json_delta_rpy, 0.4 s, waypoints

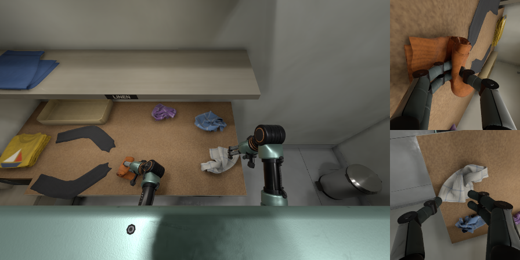R 381 -201 972, 8 17 -98, 9 98 18, 49, tips 0 -34 146, 12 32 146, -12 32 146. L 371 354 844, 26 75 -61, 20 57 79, 5, tips 0 13 146, 12 -10 146, -12 -9 146. Base. Head 0 58. Camera 121 0 1618, 53 0 -85, 0 -100 0

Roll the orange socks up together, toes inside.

{"right": {"position": {"x": -0.2, "y": 0.1, "z": 0.2}, "thumb": {"thumb_x": 0.0, "thumb_y": 0.3, "thumb_z": 0.0}, "index": {"index_x": 0.0, "index_y": 0.4, "index_z": -0.2}, "middle": {"middle_x": 0.0, "middle_y": 0.7, "middle_z": -0.3}}, "left": {"position": {"x": -1.1, "y": -3.4, "z": -1.2}, "rotation": {"roll": -0.3, "pitch": 0.1, "yaw": 0.0}, "grip": 0.00, "thumb": {"thumb_x": 0.0, "thumb_y": -25.8, "thumb_z": -14.8}, "index": {"index_x": 0.0, "index_y": 19.2, "index_z": -8.9}, "middle": {"middle_x": 0.0, "middle_y": 19.4, "middle_z": -9.4}}, "base": {"forward": 0.0, "left": -0.2, "turn_left": 0.0}, "head": {"pan": -0.1, "tilt": 0.0}}
